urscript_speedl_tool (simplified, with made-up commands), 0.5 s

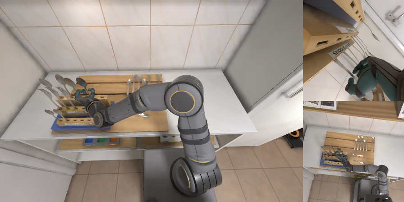R -309 418 388, -15 2 99, -99 -1 -15, 6, tips 14 26 90, 15 53 91, 5 36 62. Base. Head -2 53. Camera 594, 0 80 60, 100 0 0

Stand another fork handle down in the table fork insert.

speedl(in_tool([0.008, -0.015, -0.046, 0.02, 0.11, 0.00]), a=5)
rq_move(233)
set_thumb([0.000, 0.000, 0.000])
set_index([0.000, 0.000, 0.000])
set_middle([0.000, 0.000, 0.000])
set_base([0.000, 0.000, 0.000])
set_head([0.00, 0.00])
